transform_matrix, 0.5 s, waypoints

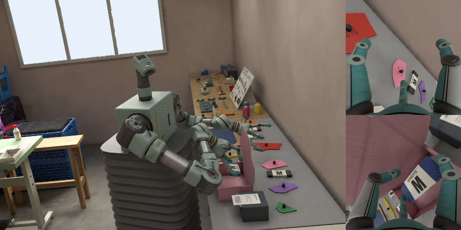R 413 102 165, 66 25 -70, -66 -25 -71, 100, tips 0 -15 146, 69 39 147, -69 39 146. L 482 480 131, 88 21 -43, 44 -3 90, 142, tips 0 82 147, 71 -41 147, -71 -41 147. Base. Camera 714 -1361 934, -36 87 -32, 93 35 -11
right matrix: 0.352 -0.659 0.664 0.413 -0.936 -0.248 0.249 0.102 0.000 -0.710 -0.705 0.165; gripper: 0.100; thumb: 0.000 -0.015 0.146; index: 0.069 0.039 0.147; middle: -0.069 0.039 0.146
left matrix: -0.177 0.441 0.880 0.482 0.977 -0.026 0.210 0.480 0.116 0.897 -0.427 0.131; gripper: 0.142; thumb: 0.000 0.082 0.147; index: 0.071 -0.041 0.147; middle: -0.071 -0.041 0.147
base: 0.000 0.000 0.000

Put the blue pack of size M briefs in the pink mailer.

right matrix: 0.358 -0.648 0.673 0.407 -0.934 -0.248 0.258 0.147 -0.001 -0.721 -0.693 0.159; gripper: 0.085; index: 0.065 0.038 0.148; middle: -0.064 0.038 0.148
left matrix: -0.177 0.442 0.880 0.482 0.977 -0.028 0.210 0.480 0.117 0.897 -0.427 0.131
